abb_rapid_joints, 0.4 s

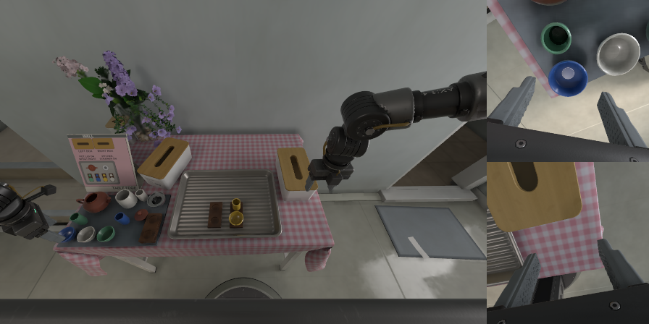R joints 107 35 -122 120 -64 1 -11, 450 -257 162, 0 0 -100, 4 -100 0, 68. L joints 96 87 -119 98 -67 -3 -120, 333 621 83, 0 0 -100, -64 -77 0, 74. Torso joints 735. Base. Head 0 50. Camera 127 0 677, 64 0 -77, 0 -100 0
T_ROB_R: MoveAbsJ [106.8,35.5,-122.2,120.1,-64.0,1.3,-11.2], vmax, fine, tool0;
T_ROB_R: g_MoveTo 68.3;
T_ROB_L: MoveAbsJ [96.3,86.7,-119.5,97.8,-67.2,-2.8,-119.6], vmax, fine, tool0;
T_ROB_L: g_MoveTo 74.1;
Set_torso [734.5];
Set_base [0.0,0.0,0.0];
Set_head [0.0,49.9];

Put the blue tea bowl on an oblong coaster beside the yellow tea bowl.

T_ROB_L: MoveAbsJ [89.6,83.7,-122.3,94.6,-57.6,-2.7,-119.9], vmax, fine, tool0;
Set_head [0.1,49.9];
